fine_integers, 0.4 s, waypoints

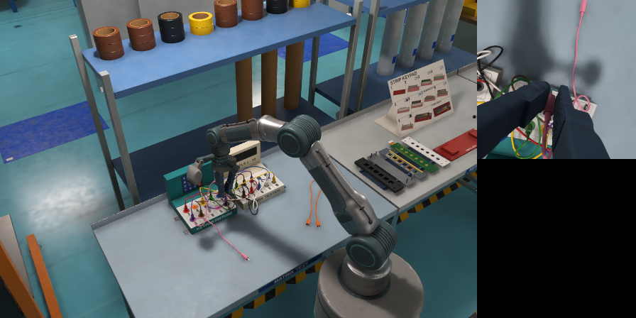R 604 195 170, -18 12 -98, -2 99 13, 10. Base. Camera -483 817 1347, 65 -42 -63, -57 -82 -3
60381,19474,17002,525,-29552,-1824,1025,0,0,0

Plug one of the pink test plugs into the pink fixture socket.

65456,19528,15911,-4150,-33342,-540,0,4,13,-1
